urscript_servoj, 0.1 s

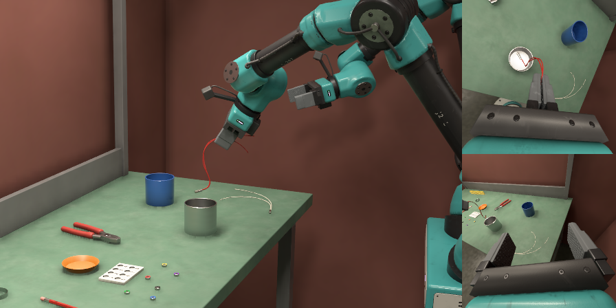R joints 21 6 122 108 34 32, 539 -323 274, 90 34 -28, 36 -93 2, 94. L joints -14 29 98 140 -28 49, 652 69 227, 54 -11 -83, 11 -97 20, 1. Camera 204 1836 650, 23 -94 -24, -97 -24 2
servoj([0.3682, 0.1124, 2.1279, 1.8826, 0.5895, 0.5671]) # right
rq_move(0) # right
servoj([-0.2411, 0.5135, 1.7036, 2.4449, -0.4912, 0.8577]) # left
rq_move(252) # left

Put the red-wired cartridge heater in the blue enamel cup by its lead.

servoj([0.3685, 0.1129, 2.1273, 1.8813, 0.5902, 0.5683]) # right
servoj([-0.2795, 0.5975, 1.5848, 2.4622, -0.5362, 0.8628]) # left
rq_move(255) # left
